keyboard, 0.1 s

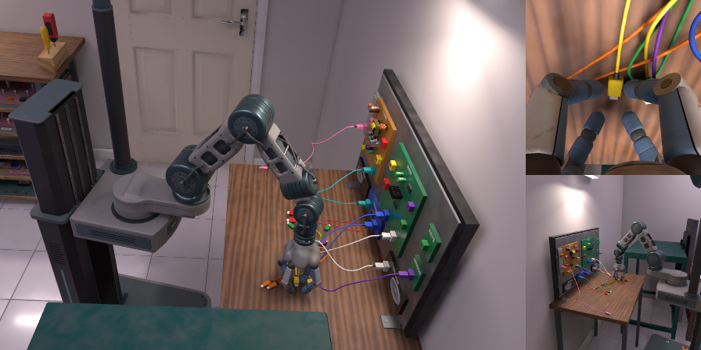R 197 1045 811, 1 99 -17, 75 -12 -65, 40, tips 0 -30 158, 30 0 158, 0 29 157, -29 0 157. Base. Camera 1068, 6 62 78, 100 -9 0

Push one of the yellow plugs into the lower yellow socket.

> d1 w1 x11
